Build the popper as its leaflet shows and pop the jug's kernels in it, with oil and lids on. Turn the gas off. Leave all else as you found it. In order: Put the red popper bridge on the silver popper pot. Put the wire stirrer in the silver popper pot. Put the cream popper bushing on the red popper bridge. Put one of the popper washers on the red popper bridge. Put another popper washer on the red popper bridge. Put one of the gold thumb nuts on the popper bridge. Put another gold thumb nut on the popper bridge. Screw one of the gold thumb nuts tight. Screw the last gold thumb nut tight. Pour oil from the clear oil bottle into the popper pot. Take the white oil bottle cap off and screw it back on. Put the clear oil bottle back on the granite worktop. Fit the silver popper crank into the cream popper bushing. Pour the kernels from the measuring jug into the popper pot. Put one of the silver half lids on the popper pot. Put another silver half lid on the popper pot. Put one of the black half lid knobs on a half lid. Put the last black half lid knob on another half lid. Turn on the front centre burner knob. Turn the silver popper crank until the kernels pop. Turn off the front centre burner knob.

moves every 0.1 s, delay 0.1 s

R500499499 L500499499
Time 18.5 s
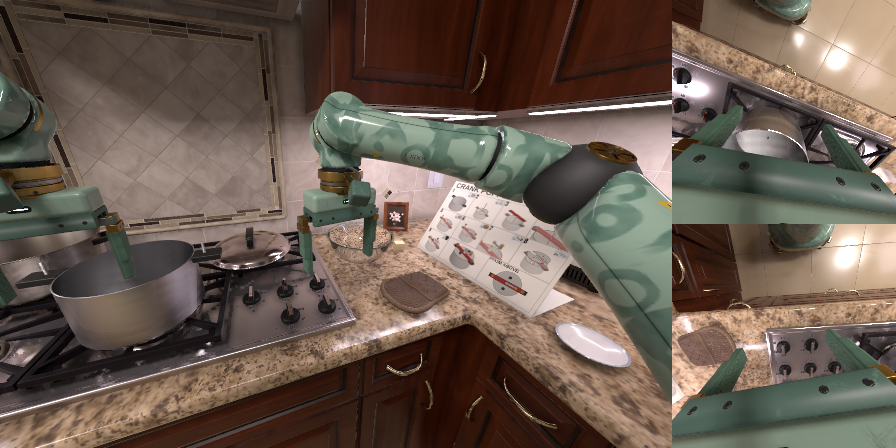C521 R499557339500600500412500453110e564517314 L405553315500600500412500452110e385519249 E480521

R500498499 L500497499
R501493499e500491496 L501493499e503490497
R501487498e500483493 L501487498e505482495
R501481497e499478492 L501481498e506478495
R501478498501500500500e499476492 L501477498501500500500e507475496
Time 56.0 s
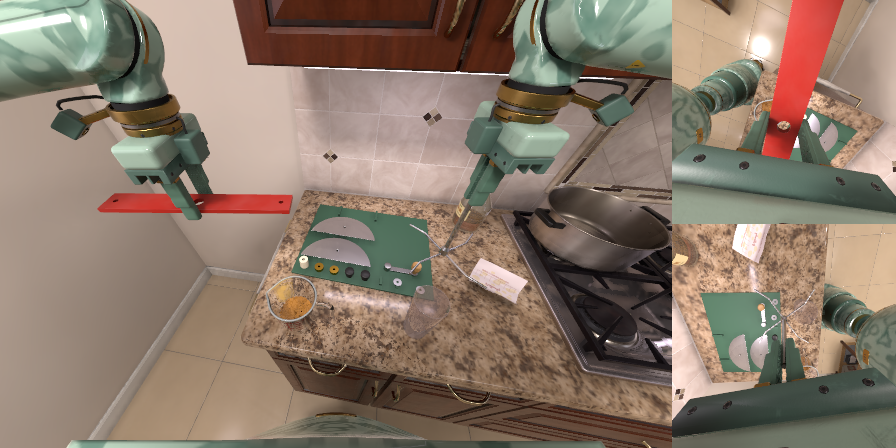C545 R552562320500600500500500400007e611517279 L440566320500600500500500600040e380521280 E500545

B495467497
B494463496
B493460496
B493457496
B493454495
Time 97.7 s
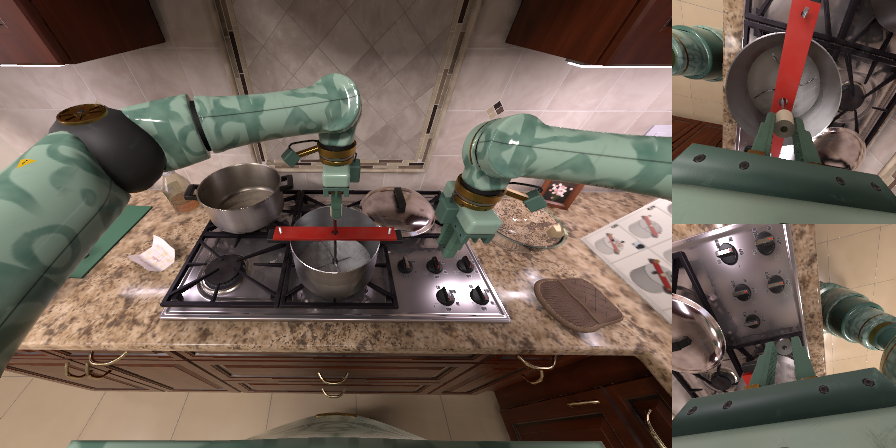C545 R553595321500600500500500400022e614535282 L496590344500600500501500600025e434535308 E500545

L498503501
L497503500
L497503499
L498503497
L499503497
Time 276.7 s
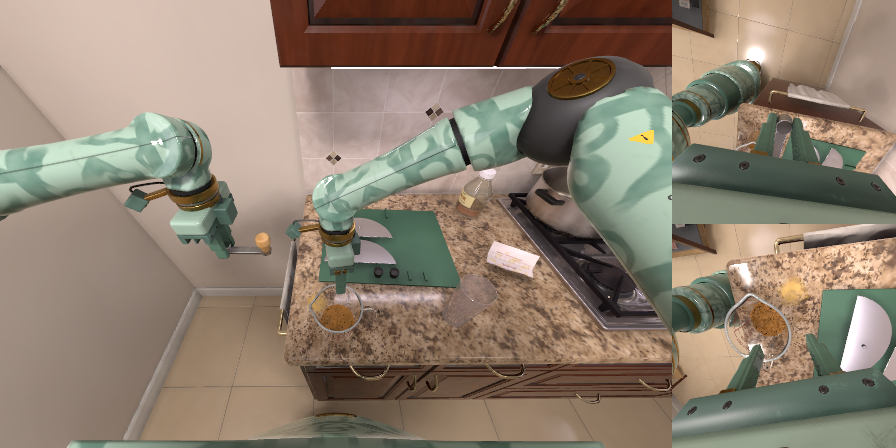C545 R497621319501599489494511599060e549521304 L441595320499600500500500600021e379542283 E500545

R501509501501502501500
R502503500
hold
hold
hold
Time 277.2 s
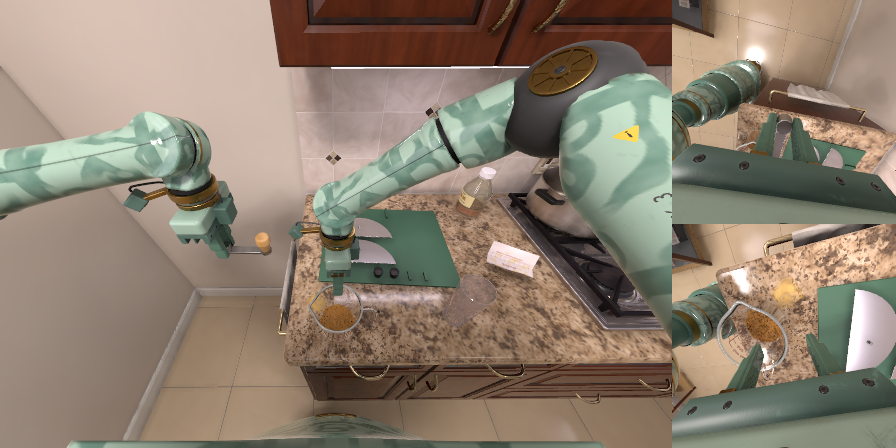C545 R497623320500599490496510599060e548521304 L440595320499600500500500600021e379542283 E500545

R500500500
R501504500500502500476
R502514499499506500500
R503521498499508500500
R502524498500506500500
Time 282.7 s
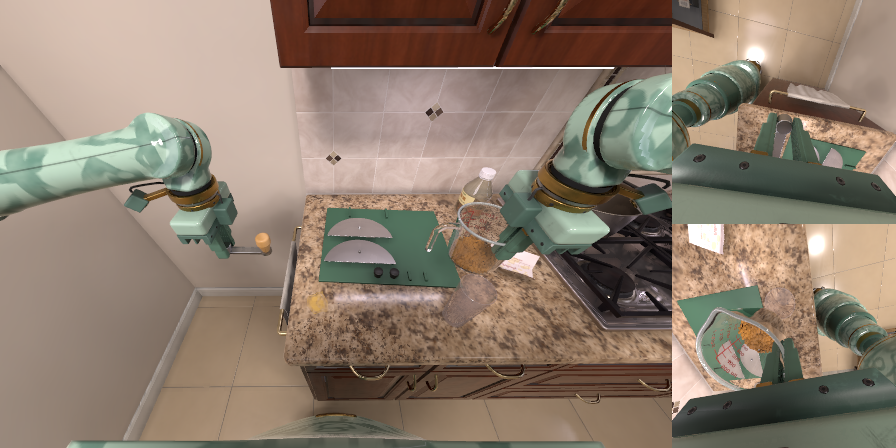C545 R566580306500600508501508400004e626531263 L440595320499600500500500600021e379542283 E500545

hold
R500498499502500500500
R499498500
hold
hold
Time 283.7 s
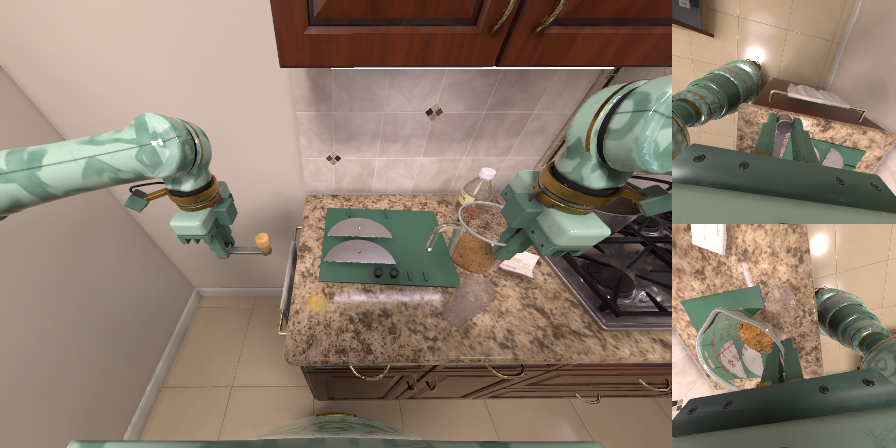C545 R566580306500599510500510401004e626531262 L440595320499600500500500600021e379542283 E500545

B500493500
B500490500
B500488500
B499485500
B499483500
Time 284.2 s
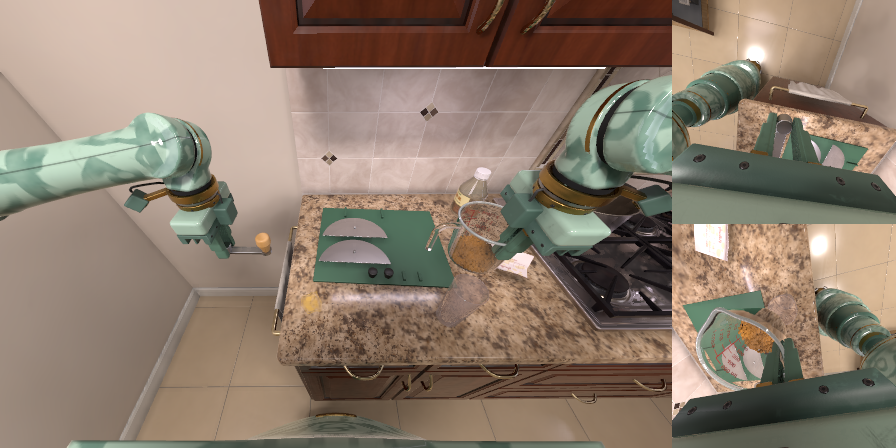C545 R566580306500600510500510400004e626531262 L440595320499600500500500600021e379542283 E500545

B500480500
B500478500
B499475500
B499472500
B500470500
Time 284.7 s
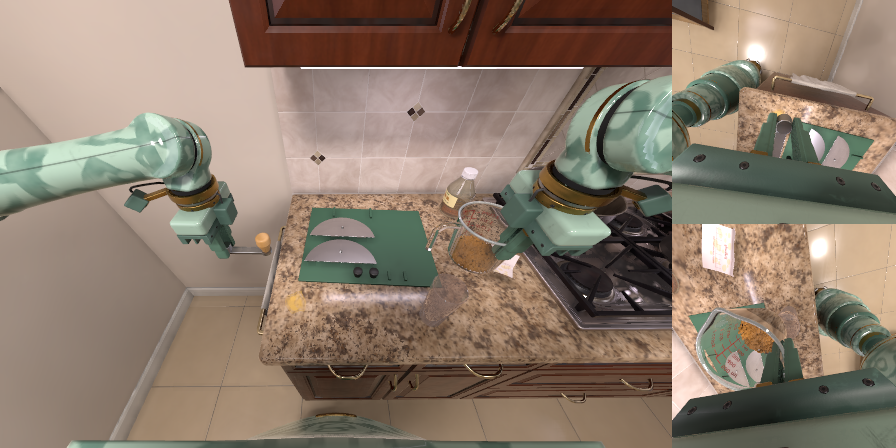C545 R566580306500600510500510400004e626531262 L440595320499600500500500600021e379542283 E500545

B500468501
B499466501
B499464500
B499462500
B499459500
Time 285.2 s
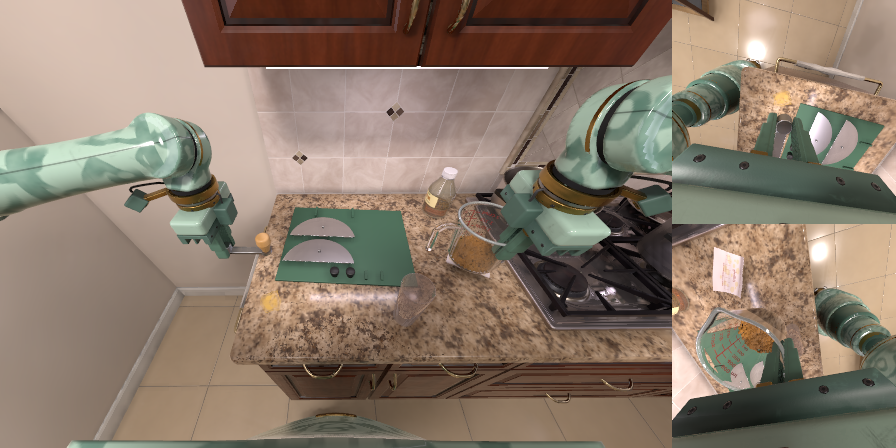C545 R566580306500599510500510401004e626531262 L440595320499600500500500600021e379542283 E500545

B499458500
B499455500
B499453500
B499452500
B499451500
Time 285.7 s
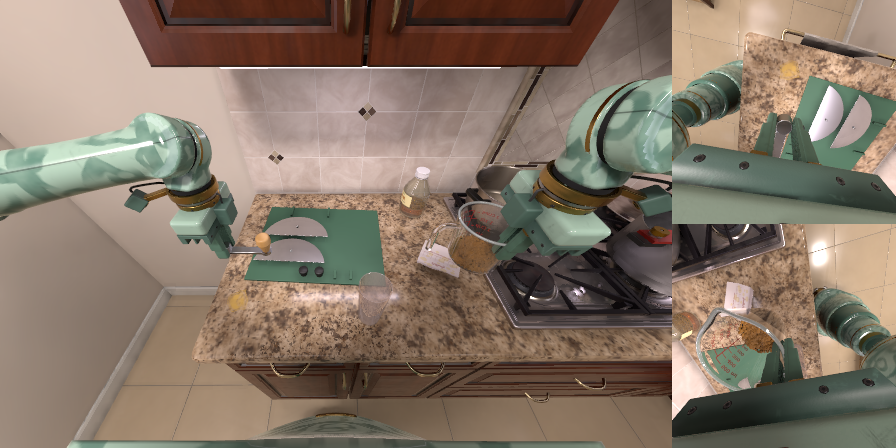C545 R566580306500599510500510401004e626531262 L440595320499600500500500600021e379542283 E500545

B499449500
B499447501
B499447501
B499446500
B499445500
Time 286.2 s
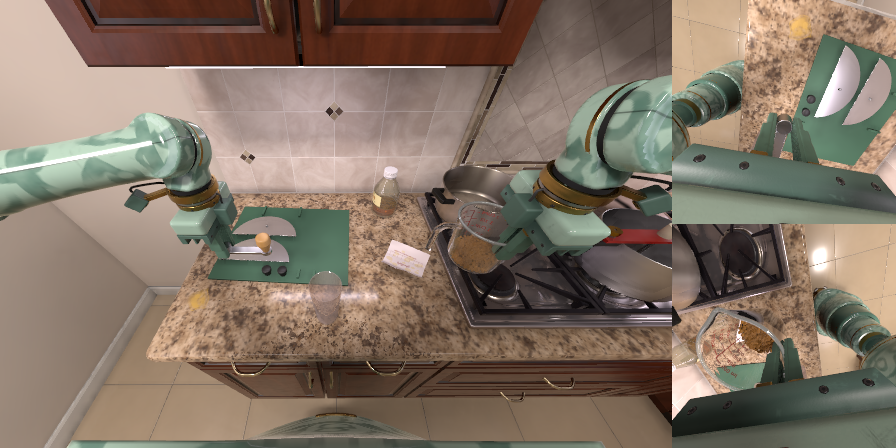C545 R565580306500599510500510401004e626531262 L440595320499600500500500600021e378542283 E500545

B499443500
B499442500
B499442500
B499442500
B499441501
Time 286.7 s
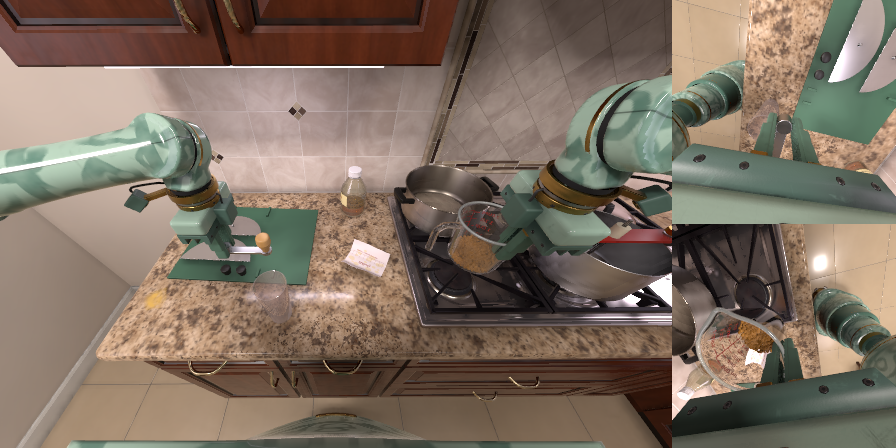C545 R565580306500599510500510401004e626531262 L440595320499600500500500600021e378542283 E500545

B499440501
B499440500
B499440500
B499440500
B499440500
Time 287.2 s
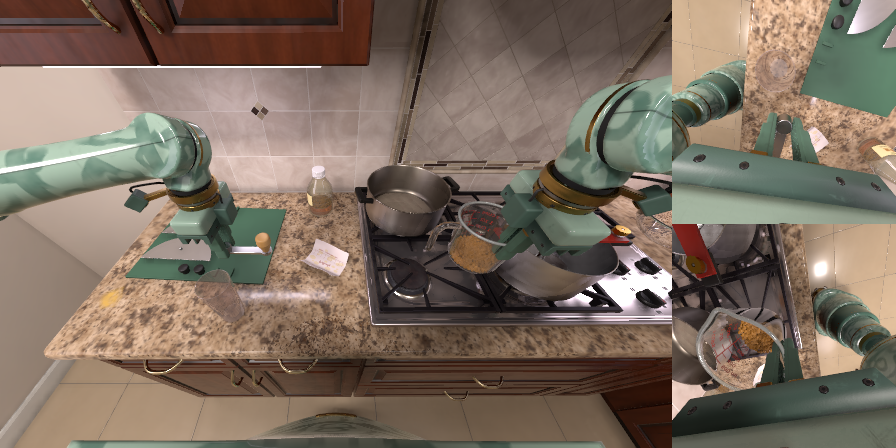C545 R565580306500599510500510401004e626531262 L440595320499600500500500600021e378542283 E500545

B498441500
B498441500
B499441500
B499442501
B499443501
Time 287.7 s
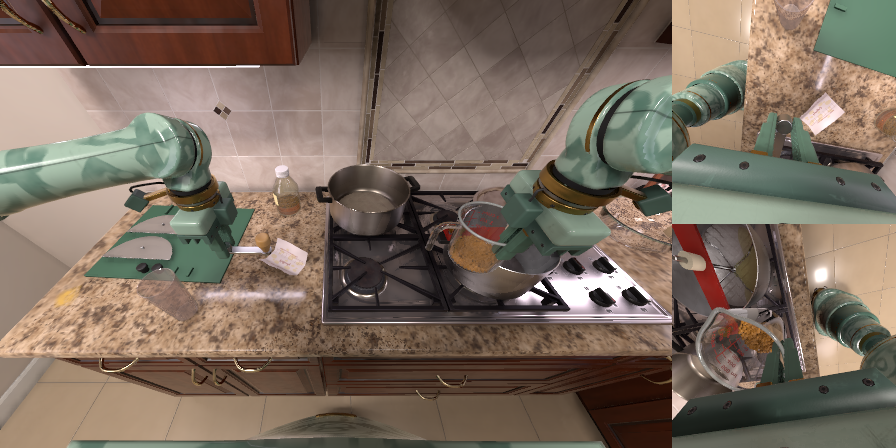C545 R565580306500599510500510401004e626531262 L440595320499600500500500600021e378542283 E500545

B499443500
B499444500
B499445500
B499447500
B499448500
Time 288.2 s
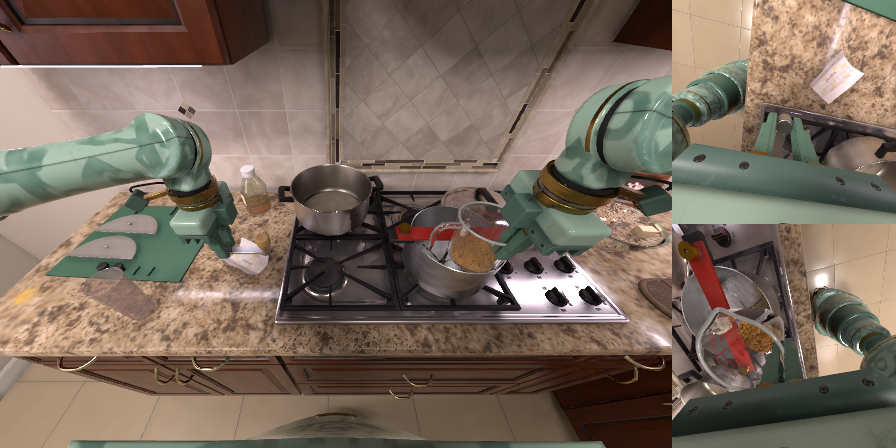C545 R565580306500599510500510401004e626531262 L440595320499600500500500600021e378542283 E500545

B499449500
B499450500
B499452501
B499454501
B499456500
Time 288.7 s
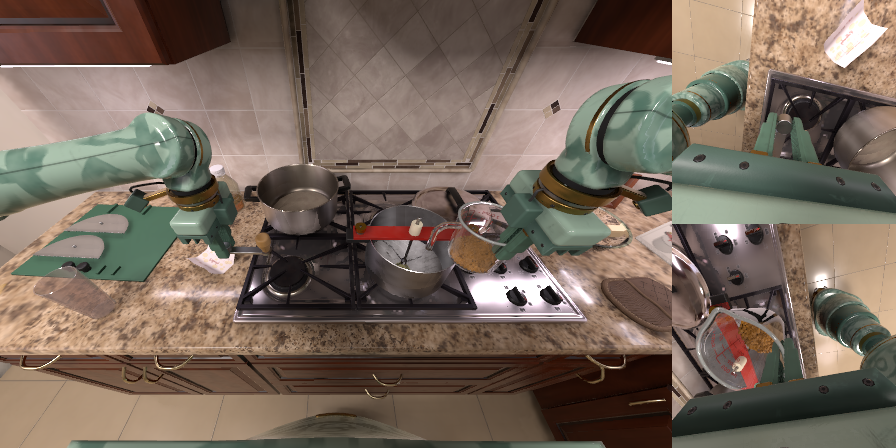C545 R565580306500599510500510401004e626531262 L440595320499600500500500600021e378542283 E500545

B499458500
B499459500
B499461500
B499464500
B500466500
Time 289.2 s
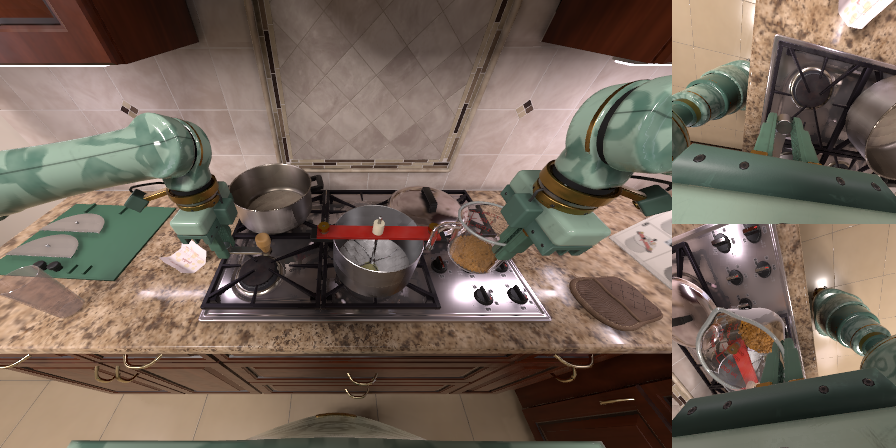C545 R565580306500599510500510401004e626531262 L440595320499600500500500600021e378542283 E500545

B500468500
R499498500 B499471500
B499473500
B500475500
B500477500
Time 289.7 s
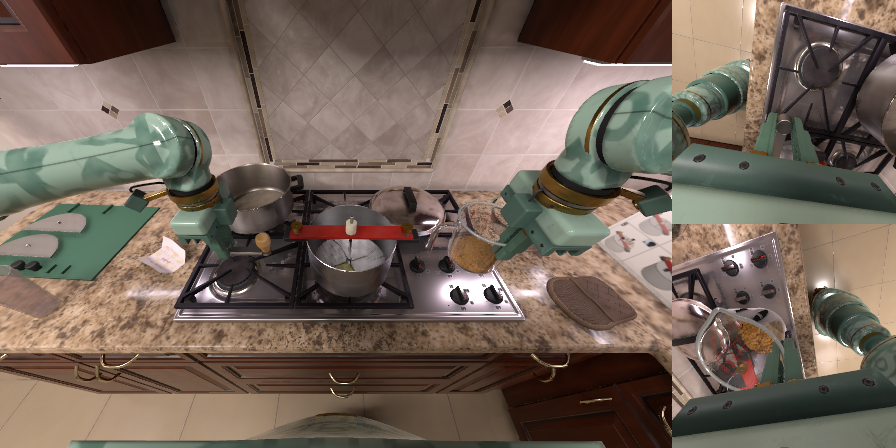C545 R565580306500599510500510401004e626531263 L440595320499600500500500600021e378542283 E500545

B499480500
B499483500
B500485500
B500488501
B500491500
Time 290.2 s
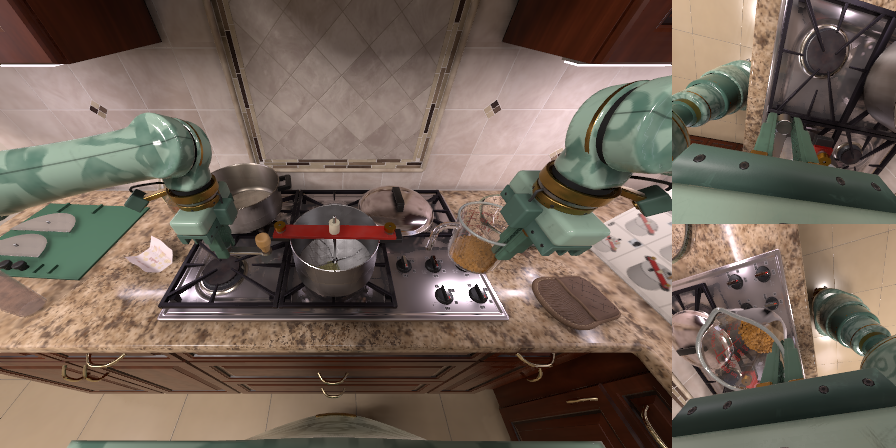C545 R565580306500599510500510401004e626531262 L440595320499600500500500600021e378542283 E500545

B500493500
B500496500
hold
hold
L502499501
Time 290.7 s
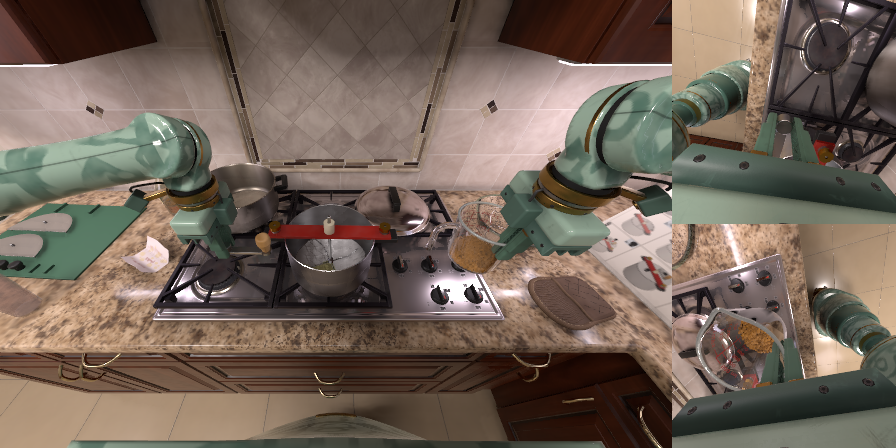C545 R565580306500599510500510401004e626531262 L440595320499600500500500600021e379542283 E500545

L521498508
L541496516
L551495520500501500500
L552494521
L551495520
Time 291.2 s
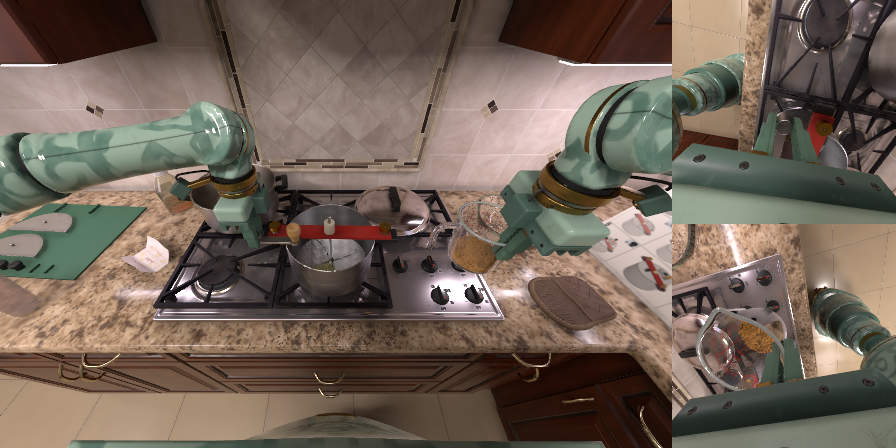C545 R565580306500600510500510400004e626531262 L460593328499600499501501600021e395540297 E500545

L551495520
L552495520501501499500
L552495520
L552494521
L548494520
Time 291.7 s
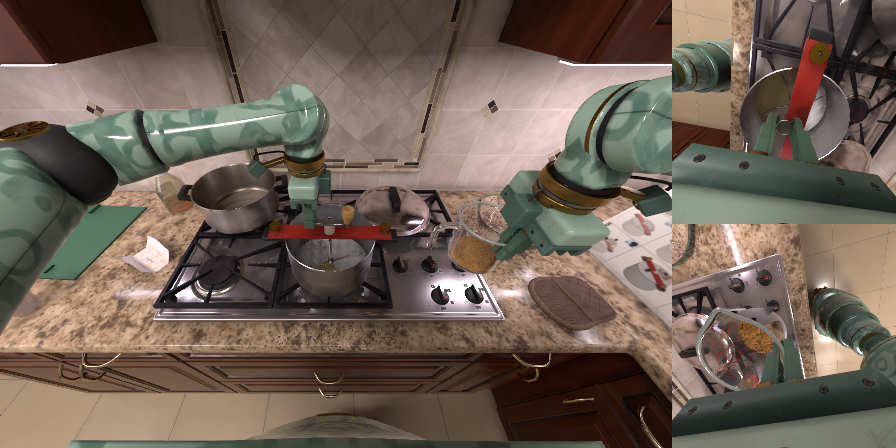C545 R565580306500599510500510401004e626531262 L487591339499600499502501600021e424538307 E500545

L535496514
L521498507502500498500
L509498503
hold
hold
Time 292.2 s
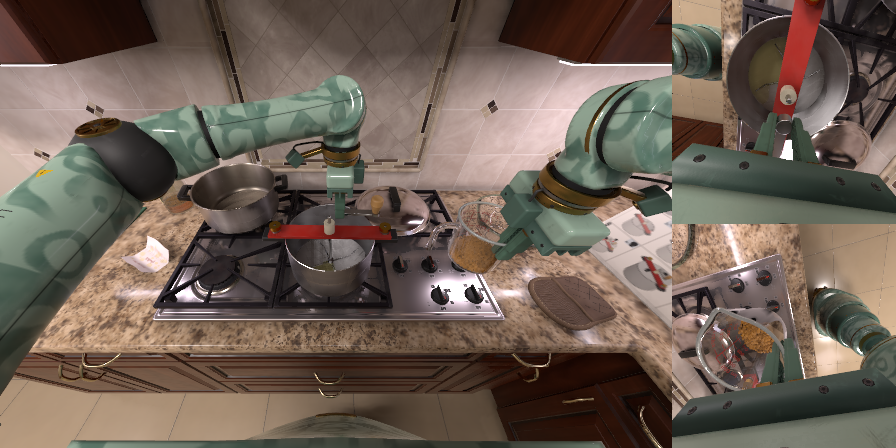C545 R566580306500599510500510401004e626531262 L498590344500600500502500600021e435538308 E500545

hold
hold
hold
hold
L499499498
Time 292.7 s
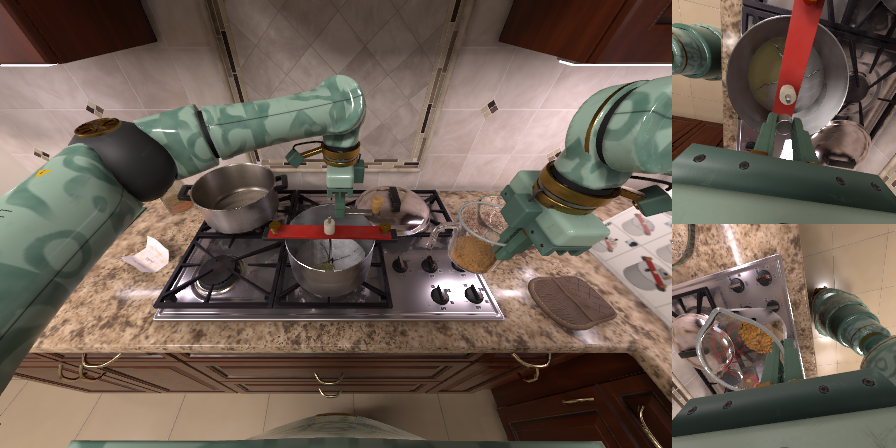C545 R565580306500599510500510401004e626531262 L498590344500600500502500600021e435538308 E500545

hold
L499499499
hold
hold
L492500499
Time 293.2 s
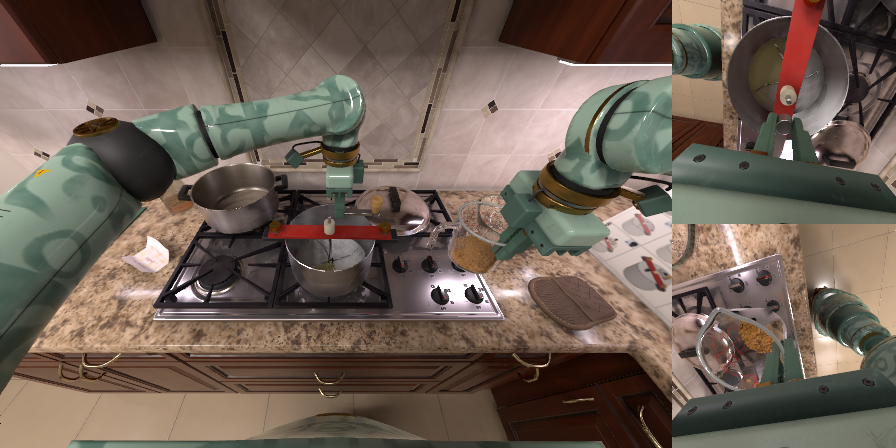C545 R565580306500599510500510401004e626531262 L498590343500600500502500600021e435538308 E500545

L486501500
L484504500
L487507499
L493507499
L498506499
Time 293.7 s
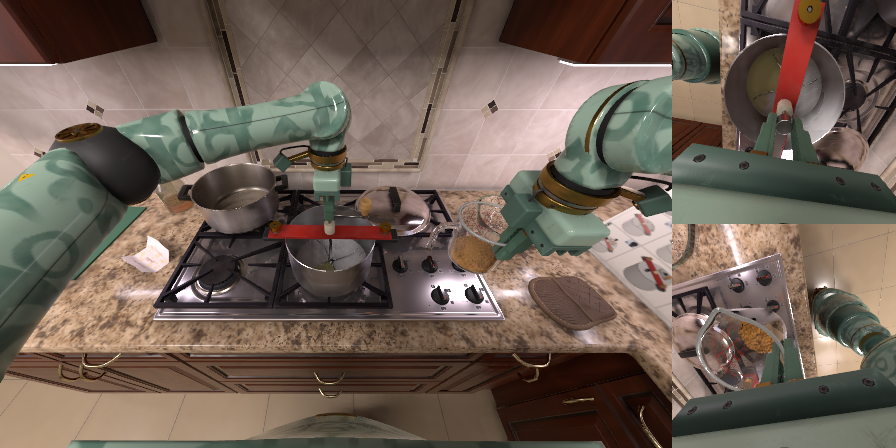C545 R566580306500599510500510401004e626531262 L492593344501600500502500600021e429540307 E500545

L500505500
L500506500
hold
hold
hold
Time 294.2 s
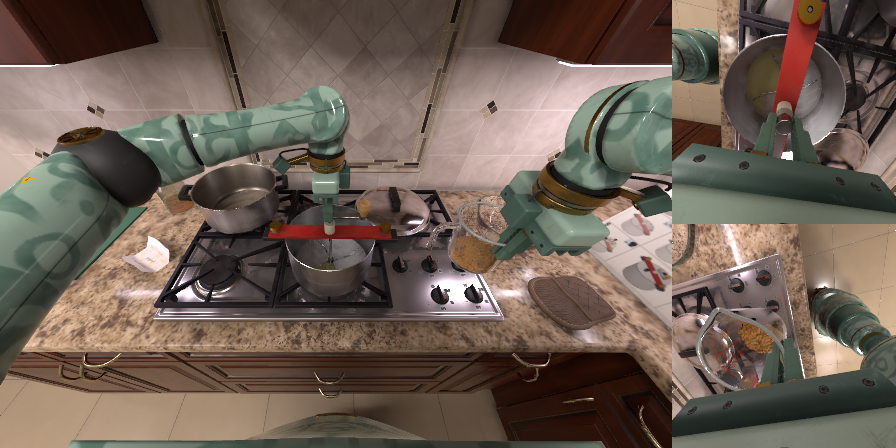C545 R566580306500599510500510401004e626531263 L492593344501600501502499600021e429540308 E500545

L500504499
L500502500
hold
L500501500
L499501500
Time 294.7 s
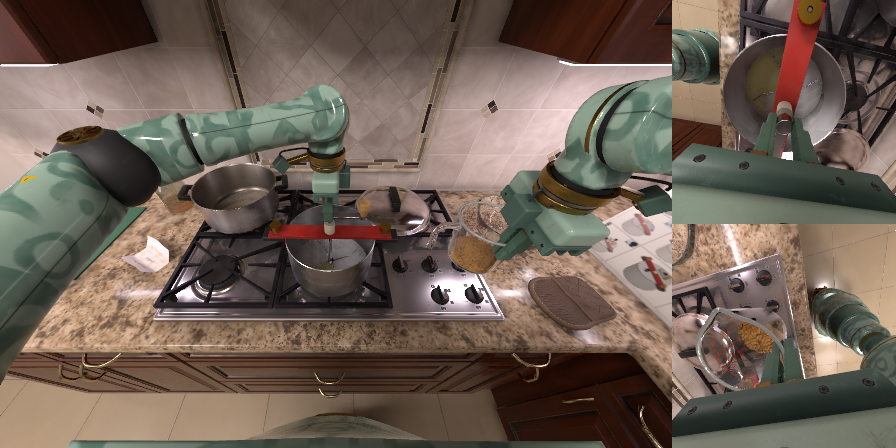C545 R565580306500599510500510401004e626531263 L492593344500600500502500600021e429540308 E500545

hold
L499502499
hold
L500502498
hold
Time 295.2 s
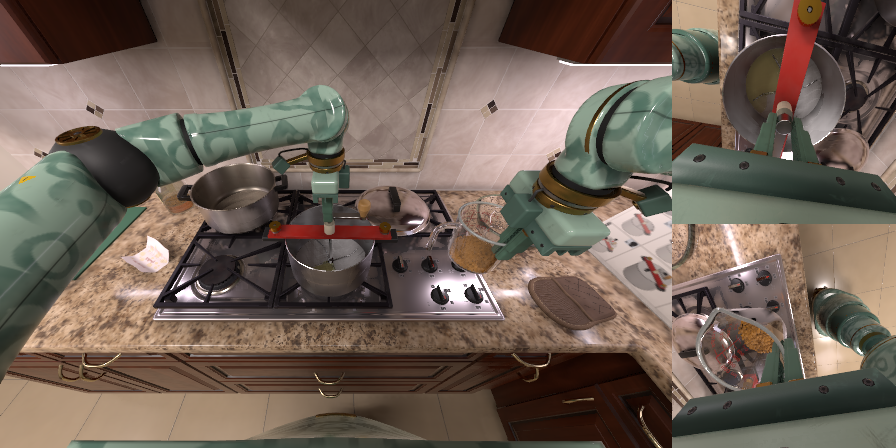C545 R565580306500599510500510401004e626531262 L491593344501600501502499600021e428540307 E500545

L501502498
L502502499
hold
L501502500
L500502501
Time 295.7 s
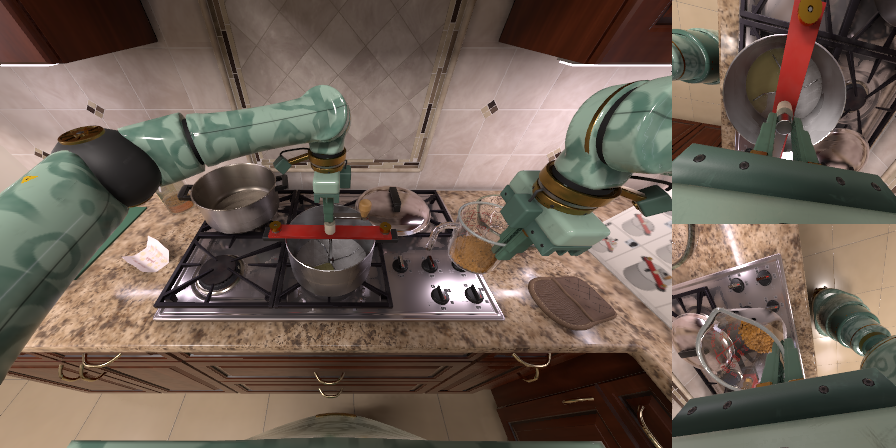C545 R566580306500599510500510401004e626531263 L492593344500600500502500600021e429540308 E500545

L499502501
L498502500
L497500499
L498499498
L499499497
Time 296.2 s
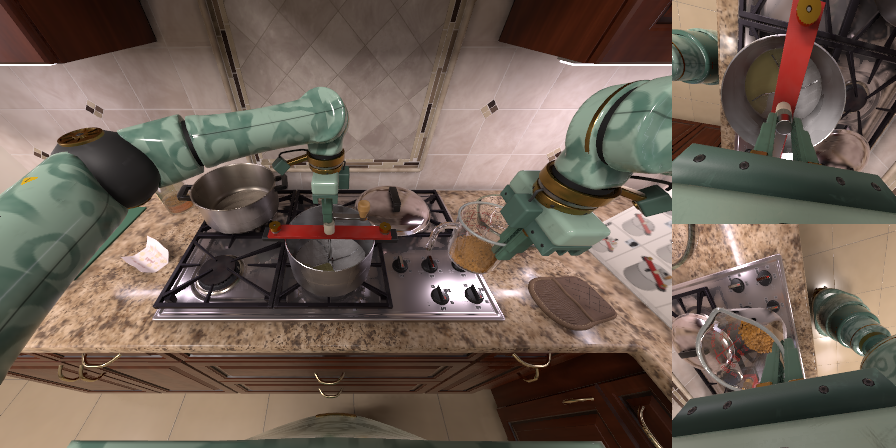C545 R565580306500600510500510400004e626531262 L491594344501600500502500600021e428541307 E500545

L500499497
L501499498
L502499498
L502499499
L501499501
